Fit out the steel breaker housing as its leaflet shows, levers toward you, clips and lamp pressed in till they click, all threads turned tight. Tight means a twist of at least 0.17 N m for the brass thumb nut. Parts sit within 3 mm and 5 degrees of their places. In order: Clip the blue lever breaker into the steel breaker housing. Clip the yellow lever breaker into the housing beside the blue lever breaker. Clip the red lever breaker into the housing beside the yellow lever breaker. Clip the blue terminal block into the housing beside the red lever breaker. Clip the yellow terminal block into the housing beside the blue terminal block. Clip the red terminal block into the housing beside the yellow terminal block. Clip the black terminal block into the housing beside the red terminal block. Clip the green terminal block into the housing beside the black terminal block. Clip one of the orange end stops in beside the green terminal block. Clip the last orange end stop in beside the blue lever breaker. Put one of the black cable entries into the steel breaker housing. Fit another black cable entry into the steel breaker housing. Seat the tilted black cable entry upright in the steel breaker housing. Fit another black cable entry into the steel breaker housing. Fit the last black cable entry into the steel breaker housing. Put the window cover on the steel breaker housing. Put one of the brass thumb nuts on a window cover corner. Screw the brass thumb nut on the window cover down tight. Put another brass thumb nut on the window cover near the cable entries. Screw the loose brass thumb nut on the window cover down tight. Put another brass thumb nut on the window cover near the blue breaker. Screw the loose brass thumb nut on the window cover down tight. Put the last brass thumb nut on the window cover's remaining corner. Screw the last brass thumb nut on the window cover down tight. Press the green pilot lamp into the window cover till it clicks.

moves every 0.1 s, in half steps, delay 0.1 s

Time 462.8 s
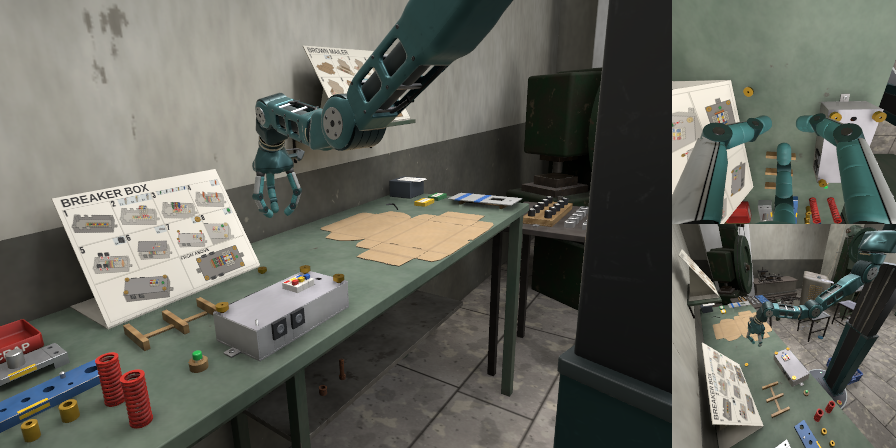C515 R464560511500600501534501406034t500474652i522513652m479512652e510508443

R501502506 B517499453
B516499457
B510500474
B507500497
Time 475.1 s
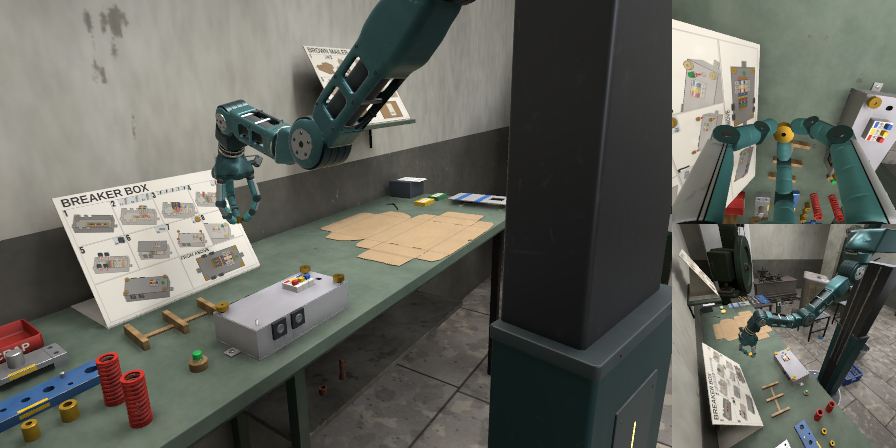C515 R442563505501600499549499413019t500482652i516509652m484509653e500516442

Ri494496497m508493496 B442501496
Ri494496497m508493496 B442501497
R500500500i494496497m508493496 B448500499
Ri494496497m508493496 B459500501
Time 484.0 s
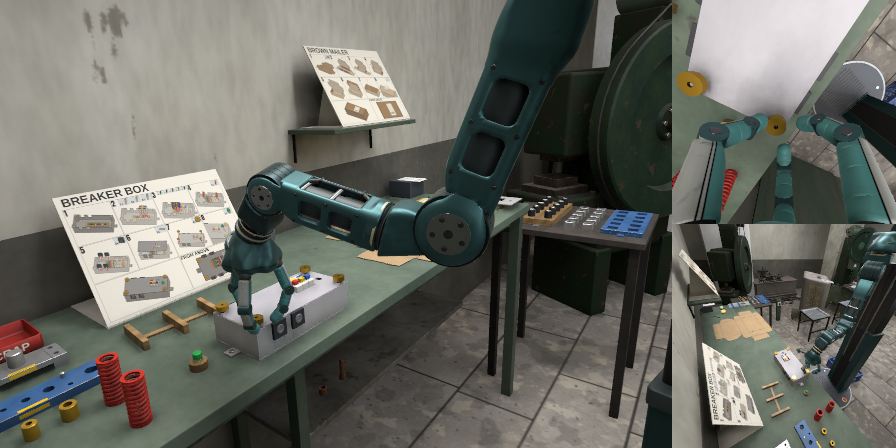C515 R468587423499600501578501437042t500465655i522513652m477513652e543540384

R546502470t500512497
R506500468t500504499
R470500488t500501500
R443500497t500498500
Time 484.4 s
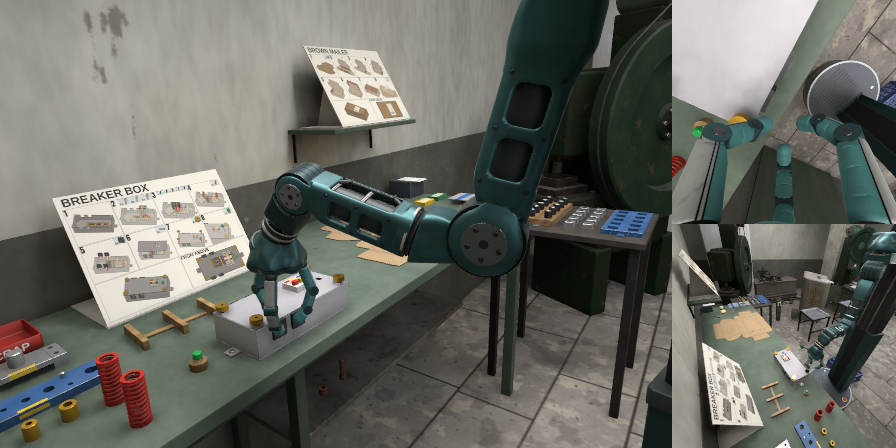C515 R475587419500600500578500437034t500475652i522513652m477513652e546541382

R431500488
R436500498t500490503
R458498528t500485506
R496502533t500492503
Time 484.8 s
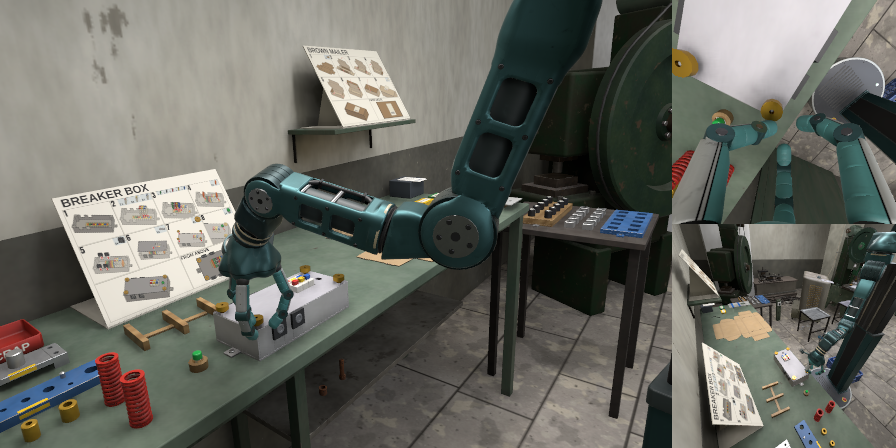C515 R463587419500600500578500437035t500475651i522513652m477513652e537538385

R525500514t500499500
R552500505t500502499
R566498511t500503499
R565502501t500508498
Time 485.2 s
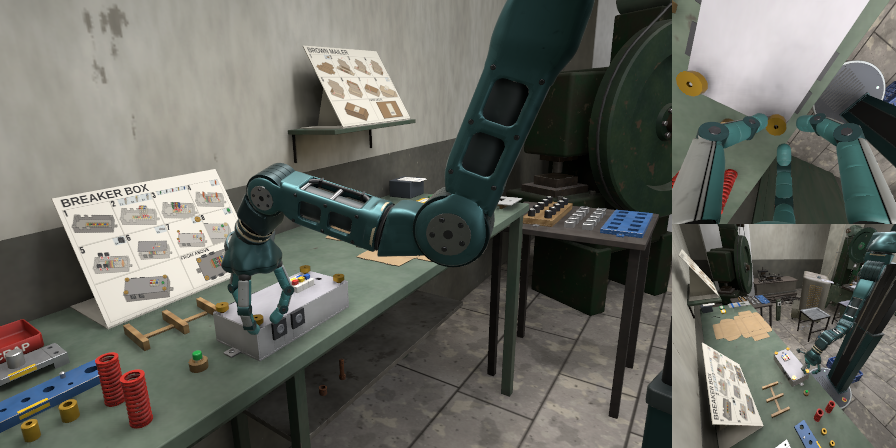C515 R468587423499600501578501437042t500464654i522513652m477513652e543540384

R546502470t500512497
R506500468t500504499
R469500487t500500501
R443500497t500498501
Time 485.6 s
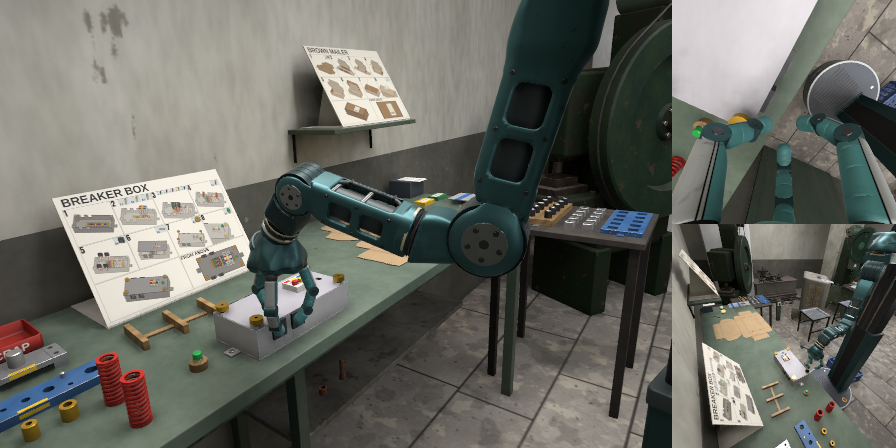C515 R475587419500600500578500437034t500475652i522513652m477513652e546541382

R432500489
R436500498t500490503
R456500529t500485505
R483502538
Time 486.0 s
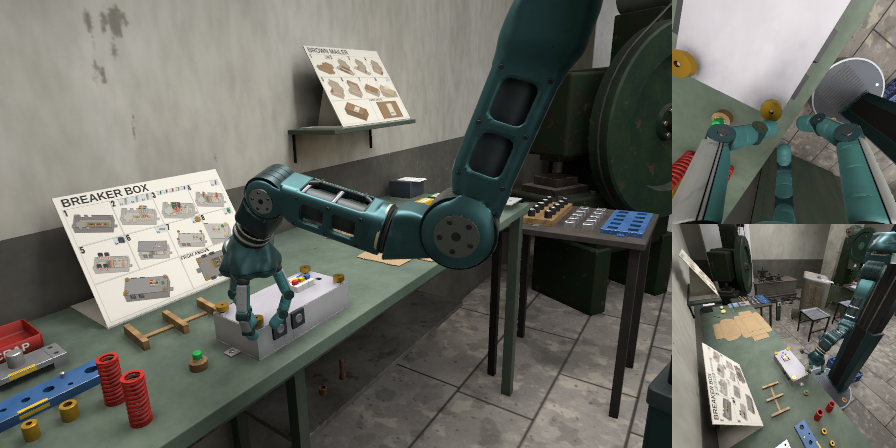C515 R463587418500600500578500437034t500476652i522513652m477513652e537538385

R497500521t500499500
Rt500502499
hold
Rt500502500
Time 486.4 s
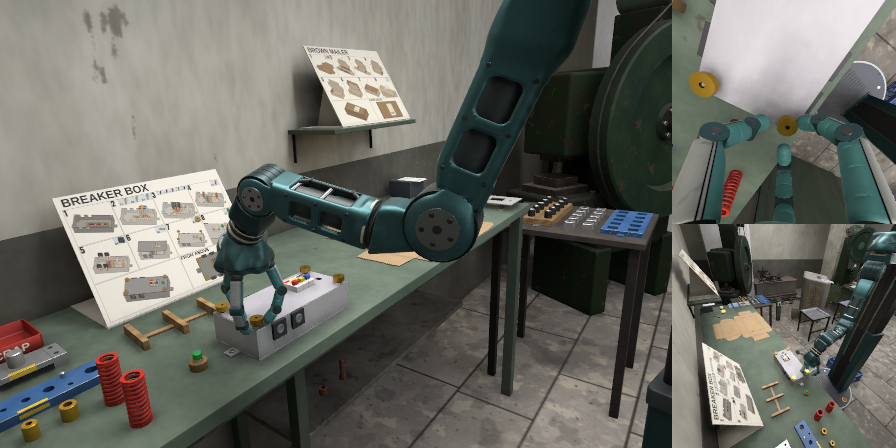C515 R462587423500600500578500437037t500472652i523513653m477513652e536538386

hold
hold
R499502498
hold
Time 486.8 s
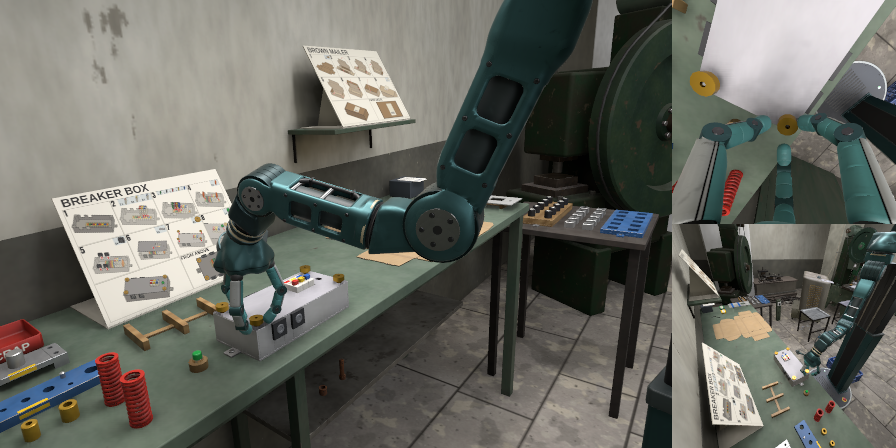C515 R462587423500600500578500437036t500474653i523513653m477513652e536538386

hold
R497500499
hold
R503500501
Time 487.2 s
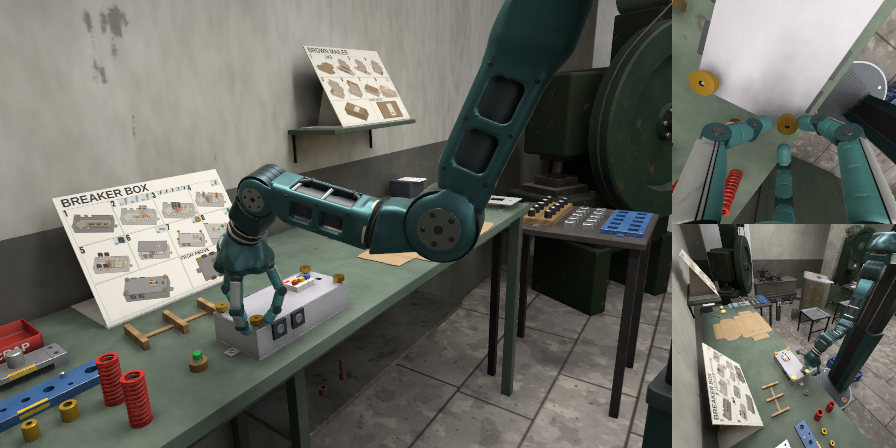C515 R462587422500600500578500437037t500474653i524514653m477513652e536538386

R521500496
R538500496
R556500505
R568502511
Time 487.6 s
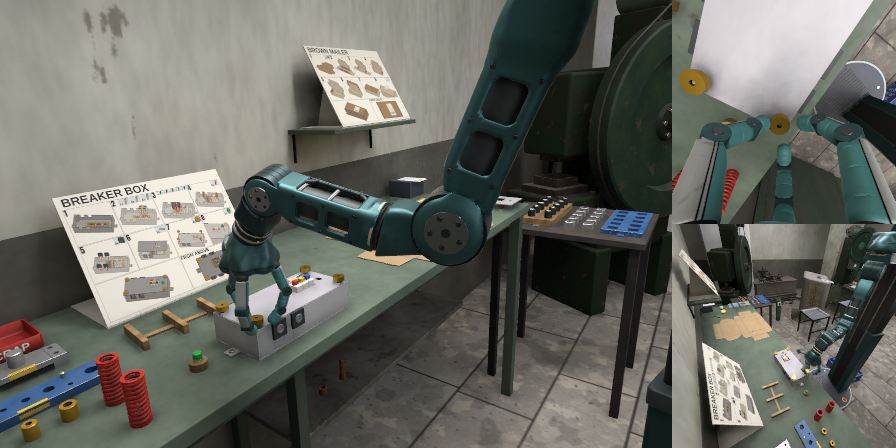C515 R466587422499600500578501437040t500468654i523513652m477513652e541540385

R561504487t500510497
R534502465t500512497
R489498474t500504499
R456500493t500499500
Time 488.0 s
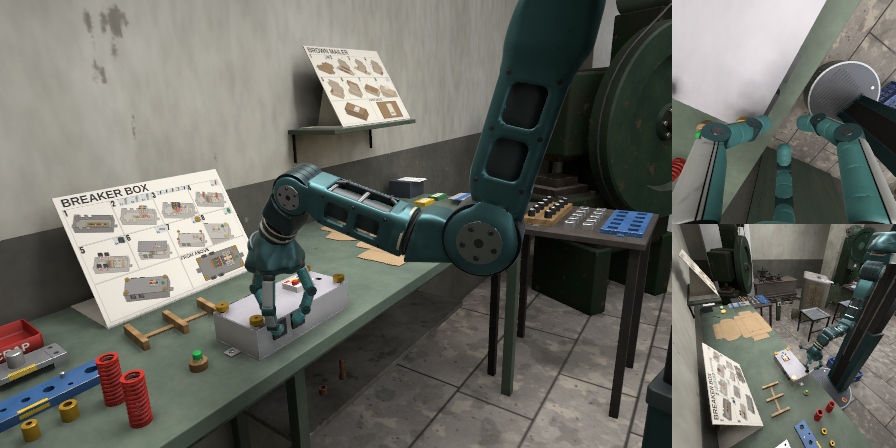C515 R475587419500600500578500437035t500475652i523513652m477513652e547541382

R434502493
R431502492
R447500515t500488505
R478502536t500489504
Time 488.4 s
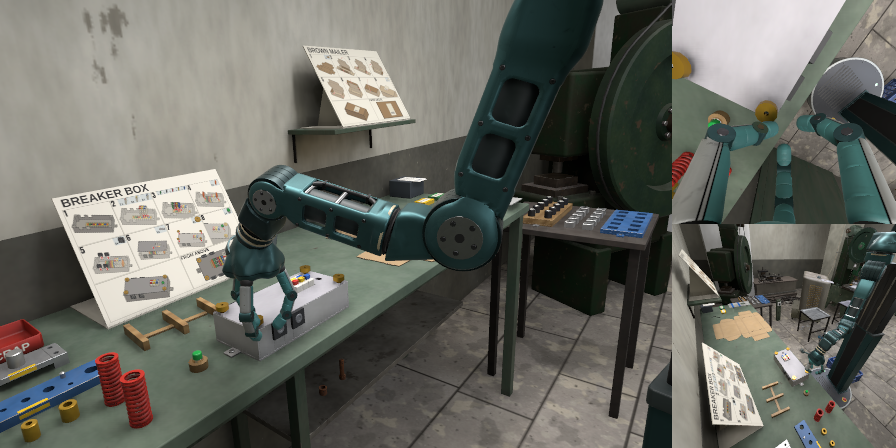C515 R463587418500600500578500437033t500477651i523513652m477513652e537538385

R514502524t500498501
R541498506
R559498506t500502499
R565500510
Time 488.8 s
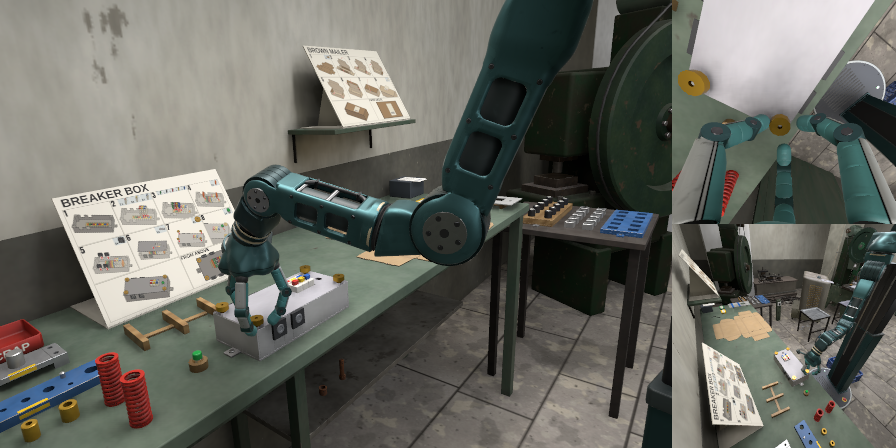C515 R466587422499600500578501437040t500467654i523513652m477513652e541540385

R556504487t500511497
R531502464t500512497
R489498474t500504499
R456500493t500499500
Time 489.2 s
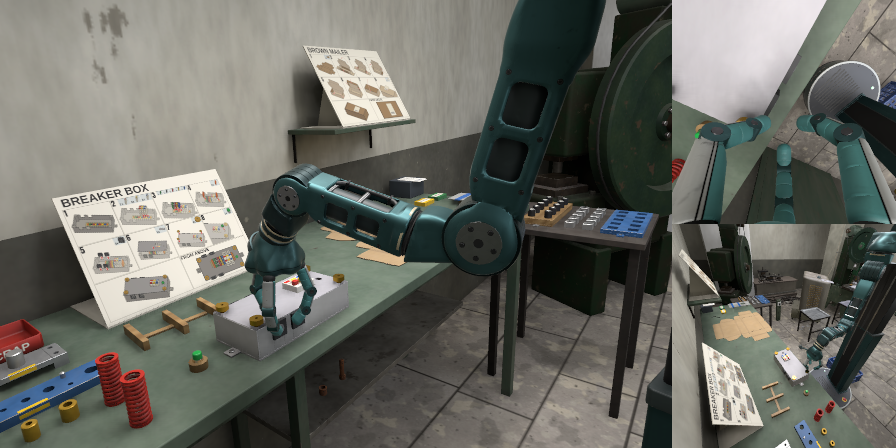C515 R475588419500600500578500437035t500476652i523513652m477513652e547541382

R434502493t500498501
R430502490t500494502
R446500514t500487505
R478502536t500488504
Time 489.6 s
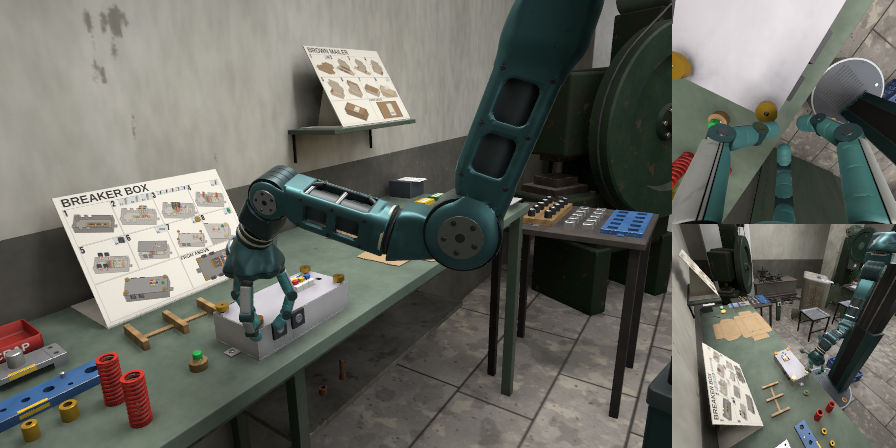C515 R463587417500600500578500437034t500477651i523513652m477513652e537538385

R513500527t500498501
R541498506t500501500
R561498505t500503499
R567500509
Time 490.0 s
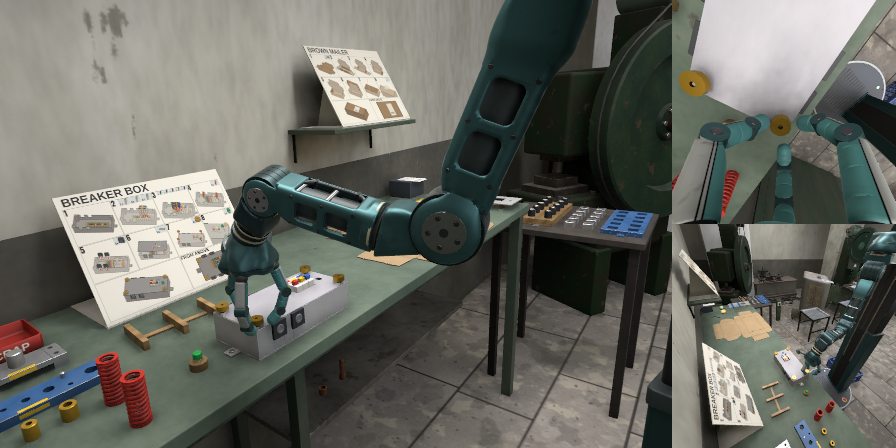C515 R466587422499600500578501437040t500467654i523513652m477513652e542540385

R555504486t500511497
R529502463t500511497
R487500475t500503499
R456500493t500499500
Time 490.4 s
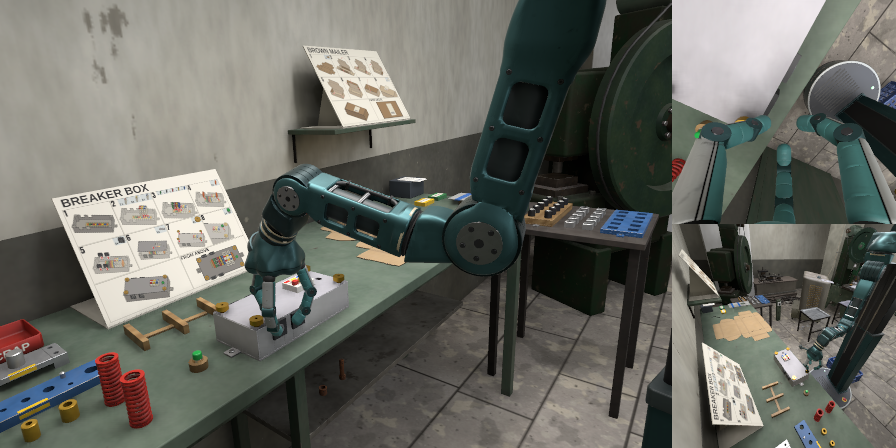C515 R475588419500600500578500437035t500475652i523513652m477513652e547541382

R435500495
R431500492t500494502
R447500515t500487505
R478502536t500488504
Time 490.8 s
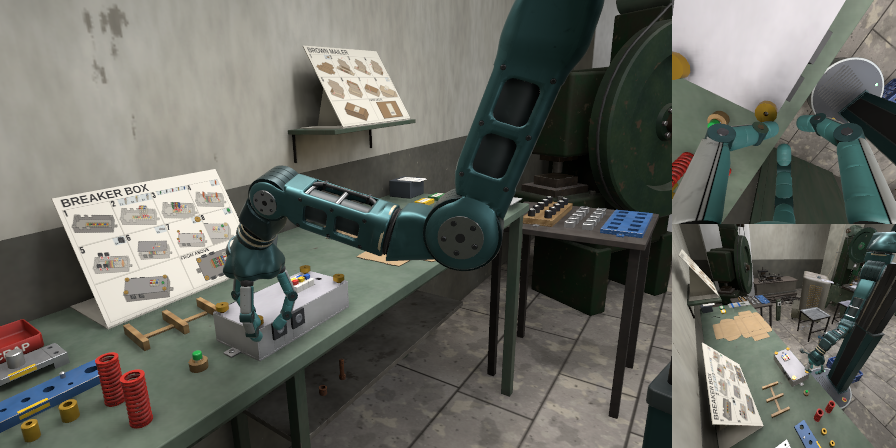C515 R463588417500600500578500437033t500477651i523513652m477513652e537538384

R513502525t500497501
R538498505t500501500
R561498505t500503499
R565500510t500504499
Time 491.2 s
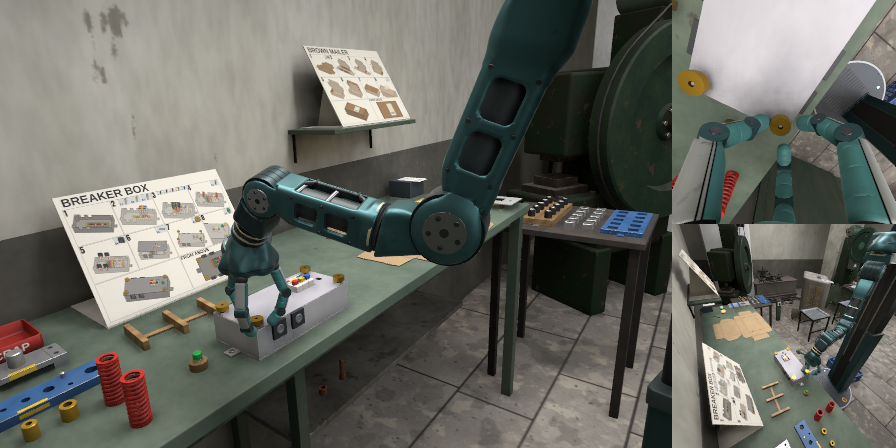C515 R466588422499600500578501437040t500467654i523513652m477513652e541540385

R556504487t500511497
R531502464t500514497
R489498474t500504499
R456498493t500499500
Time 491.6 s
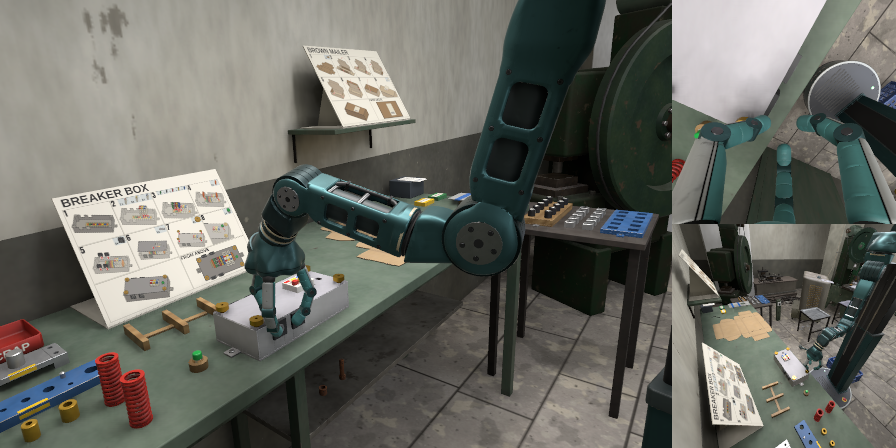C515 R475588419500600500578500437034t500476652i523513652m477513652e547541382

R435500495
R431502492t500494502
R445502512t500487505
R471502537t500486505
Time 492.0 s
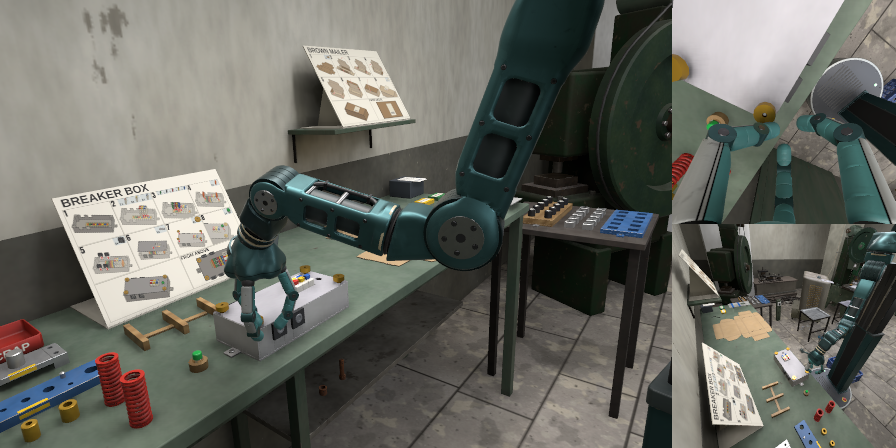C515 R464588417500600500578500437033t500479651i523513652m477513652e537538384

R497502539t500497501
R511500526t500501500
R511500512
hold
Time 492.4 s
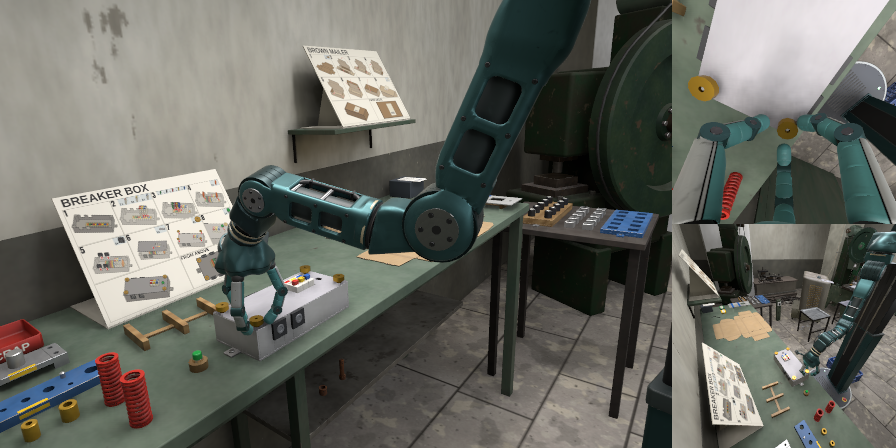C515 R463588424500600500578500437037t500472653i523513653m477513652e536538387

Rt500501500
Rt500504500i497498500m503499500
Rt500509500i492496500m507496500
Rt500513500i490494500m510494500
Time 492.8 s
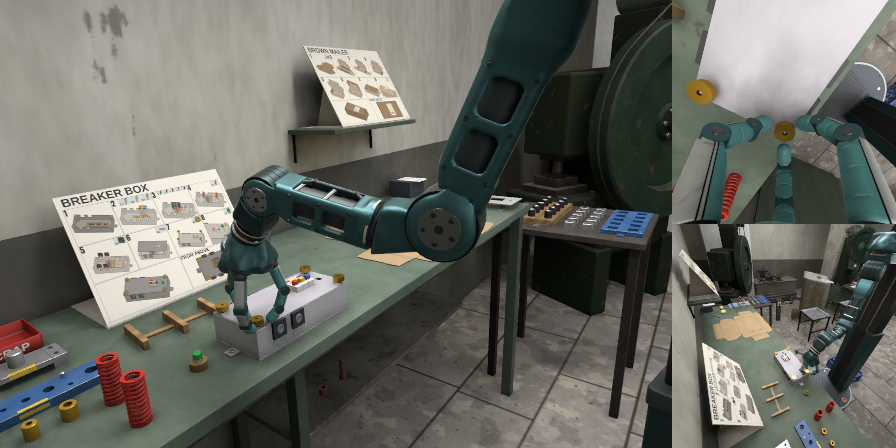C515 R463588424500600500578500437033t500475653i521512653m478513652e536538387

R503500501t500511500i491495500m510494500
Rt500507495i489494493m509495494
Rt500518488i476486482m521488484
Rt500522485i472484478m525486480
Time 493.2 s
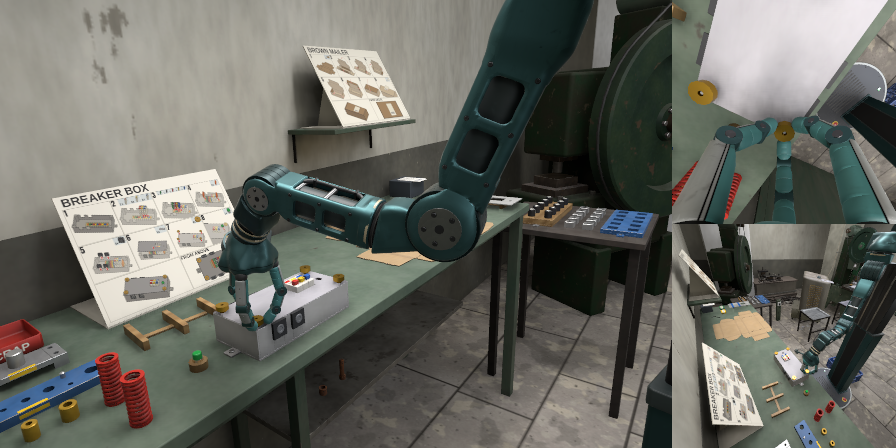C515 R463588424500600500578500437019t500482653i516510653m485508652e537538387

Rt500518489i477487484m519489486
Rt500519489i475485483m521488485
Rt500518490i476486484m520488487
Rt500520489i475485482m521487485
Rt500523487i472483479m525486482
Rt500525484i469481475m528484478
R500494500t500527483i467481473m529483477
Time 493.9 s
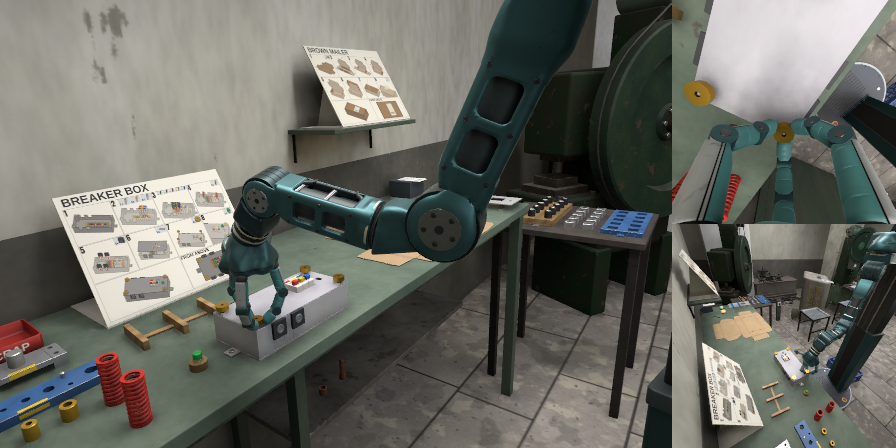C515 R463589424500600500578500437017t500483651i516509651m486508650e537538387

hold
Ri468481473
hold
hold
R500492500500514500500
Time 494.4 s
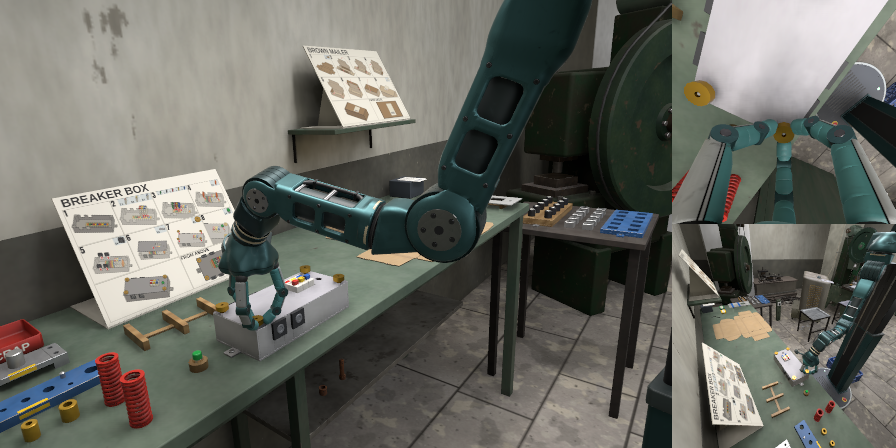C515 R463589424500600500578500437017t500483651i515509651m486508650e537538387

R498492501500530500500
R498494501500548500500
R500492500501560502500i469480474m528483477
R500492500501568502500i469480474m528483477
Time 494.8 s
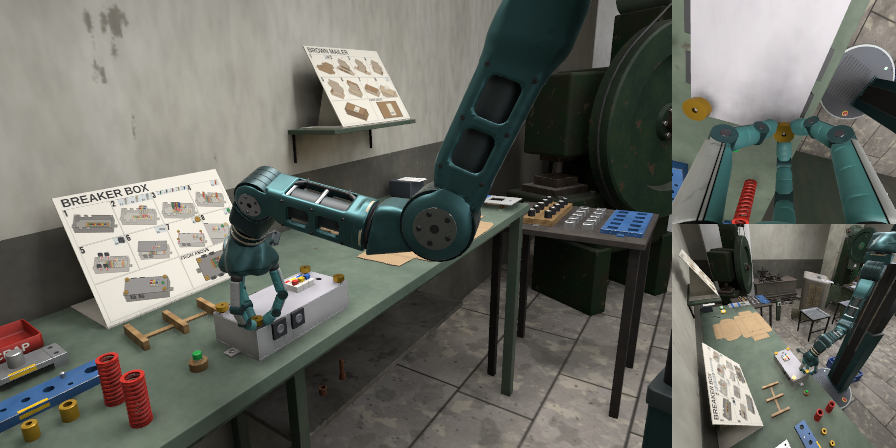C515 R463589424500600500555500416017t500482651i515509651m487508650e534537386

R500494500500570500500i469480474m528483477
R500494500500572500500i469480474m528483477
R500494500502568499500i469480474m528483477
R501492502502552499500i469480475m527483478
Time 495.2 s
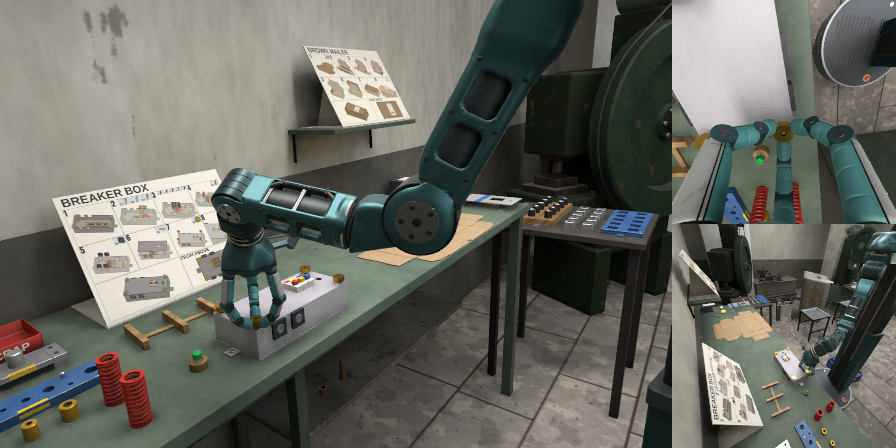C515 R463589424500600500508500400017t500482651i515508651m487508650e527534386

R501492502500534500500i470480475m527483478
R503494501500526500500i469480475m528482478
R502498499500494500500i469480474m527482477
Ri469480474m527482478
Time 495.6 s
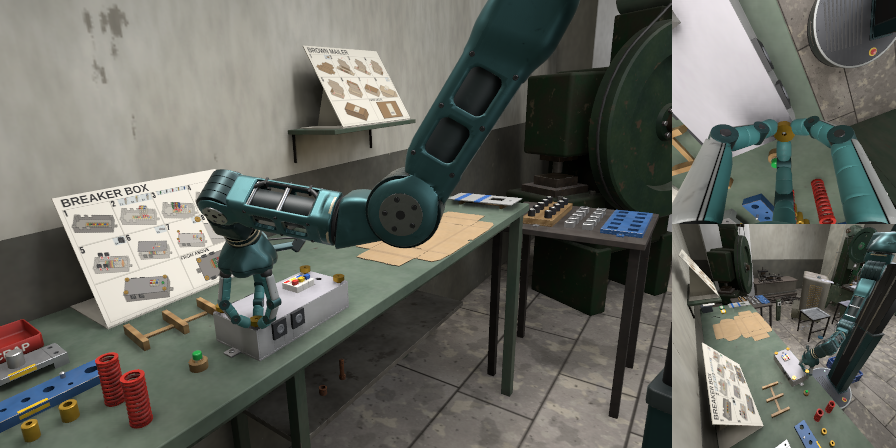C515 R463589425500600500495500400017t500483651i515509651m487508650e525533387

R504498498i468479473m527482477
Ri469479474m527482478
Ri469479474m527482478
R502498499500504500500i469479474m527482478
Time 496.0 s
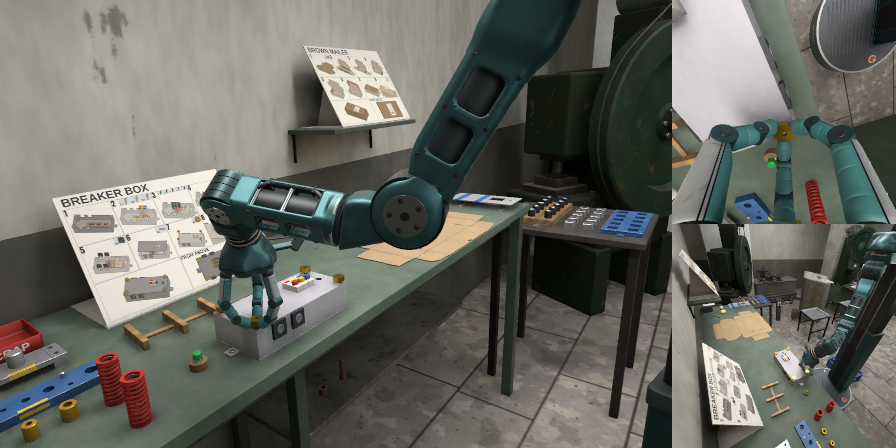C515 R463589425500600500499500400017t500483651i515509651m487508650e525533387

R504498498500512500500i469479474m527482478
R504498498500522500500i469479474m527482478
R502498499500532500500i469479474m527482478
R504498498500538500500i469479474m527482478
